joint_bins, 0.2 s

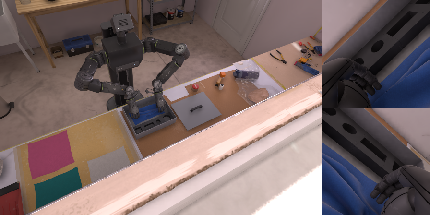R joints 113 31 -126 121 52 -62 107, 500 -86 30, 2 4 -100, 100 -4 2, 30, tips 13 18 104, 17 61 105, 3 60 105, -11 62 102, -23 63 92. L joints 113 31 -127 116 53 -54 98, 521 85 28, 1 -4 -100, -100 7 -1, 35, tips 13 -16 104, 17 -63 105, 3 -63 105, -11 -63 102, -23 -64 91. Torso joints 647. Base. Camera 1217 -342 1248, -47 31 -83, 45 89 7

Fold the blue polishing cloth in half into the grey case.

127 128 128 128 127 128 129 94 128 128 128 128 128 128 128 128 128 128 128 128 128 128 128 124 129 131 127 126 126 126 110 128 128 128 128 128 128 128 128 128 128 128 128 128 128 128 128 128 128 128
